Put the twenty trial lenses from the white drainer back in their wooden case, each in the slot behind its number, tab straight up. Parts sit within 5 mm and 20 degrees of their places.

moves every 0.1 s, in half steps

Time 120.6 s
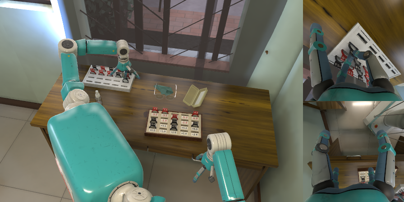C548 R555755382500600500448500586126t500427623i572500623m500572623r428500623e557724314 L457781554500600500480500402000t500506623i587500616m500493623r414500617e389715531

L503442495e499482496
L510438490i496500502m500511494r504500502e503482497
L520442479r506500503e513488501
L533456464500498500500e524494505
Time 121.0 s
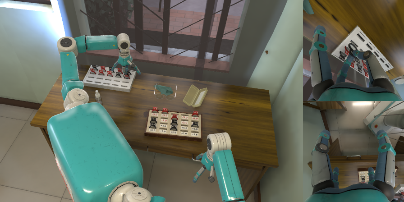C548 R555755382500600500448500586126t500427623i572500623m500572623r428500623e557724314 L459769552500600500480500402000t500506623i581500620m500494623r418500619e390711531

L550470450i497500501r505500503
L563480436i496500502r504500502
L570482431
L575482425500498500500i497500501
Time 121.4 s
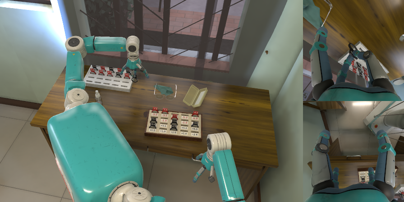C548 R555755382500600500448500586126t500427623i572500623m500572623r428500623e557724314 L474764537500600500481500402000t500506623i577500621m500494623r424500622e400712533

L577482425
L577480425500498500500
L575478425
L575480425e588498490
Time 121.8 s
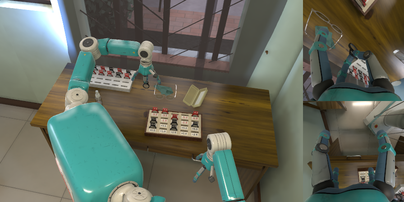C548 R555755382500600500448500586126t500427623i572500623m500572623r428500623e557724314 L491760520500600500482500402000t500506623i575500622m500494623r424500622e418714534

L575484425500498500500e587494484
L575488425
L575492425500498498500
L575500423500498498500
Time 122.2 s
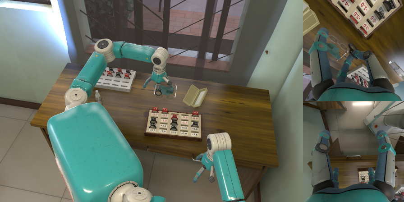C548 R555755382500600500448500586126t500427623i572500623m500572623r428500623e557724314 L508758504500600500484500401000t500506623i575500622m500494623r424500622e438714529

L577506423
L575512425500498500500
L575516425
L575516425500498498500
